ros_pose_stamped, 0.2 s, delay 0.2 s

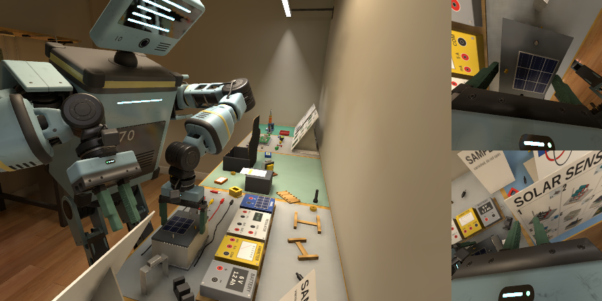R 452 -291 242, 56 -4 -83, 0 -100 5, 27. L 375 -57 82, 0 0 -100, -96 -29 0, 110. Base. Camera 823 -537 505, -52 80 -29, 83 56 5
right_pose: {position: {x: 0.4522, y: -0.2915, z: 0.2422}, orientation: {x: 0.957, y: 0.008, z: 0.290, w: 0.024}}
right_gripper: {position: 0.0269}
left_pose: {position: {x: 0.3746, y: -0.0568, z: 0.0824}, orientation: {x: -0.804, y: 0.594, z: 0.000, w: 0.000}}
left_gripper: {position: 0.1100}
base: {forward: 0.0000, left: 0.0000, turn_left: 0.000}

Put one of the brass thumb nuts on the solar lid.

right_pose: {position: {x: 0.4522, y: -0.2915, z: 0.2426}, orientation: {x: 0.956, y: 0.008, z: 0.291, w: 0.024}}
left_pose: {position: {x: 0.3743, y: -0.0569, z: 0.0925}, orientation: {x: -0.805, y: 0.594, z: 0.000, w: 0.003}}
